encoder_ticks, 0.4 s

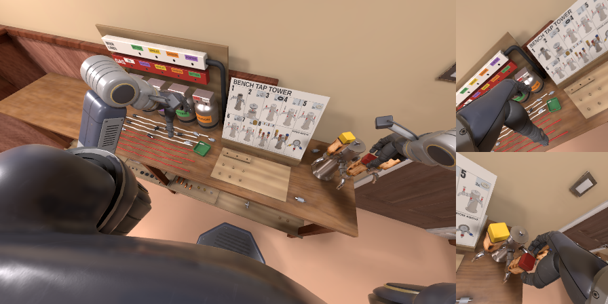R joints 74 89 -85 113 59 -77 64, 477 -329 1092, 1 0 -100, 93 -38 0, 48, tips 15 15 125, 24 78 126, 6 78 126, -10 40 64, -22 39 58. L joints 74 58 -49 130 60 -108 26, 382 295 1131, 0 0 -100, -100 0 0, 96, tips 15 12 123, 21 -106 124, 4 -106 125, -13 -107 122, -28 -104 102. Torso joints 659. Base. Camera 98 23 1506, 50 18 -85, 33 -94 0
2893,3066,1080,3334,2714,1177,2772,48,15,15,125,24,78,126,6,78,126,-10,40,64,-22,39,58,2888,2704,1485,3522,2730,814,2349,96,15,12,123,21,-106,124,4,-106,125,-13,-107,122,-28,-104,102,659,0,0,2048

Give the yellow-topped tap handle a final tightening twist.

2880,3105,1183,3279,2893,1220,2498,48,15,15,125,24,78,126,6,78,126,-10,40,66,-22,39,60,2888,2707,1484,3521,2731,816,2351,96,15,12,123,21,-106,124,4,-106,125,-13,-107,122,-28,-104,102,659,0,0,2048
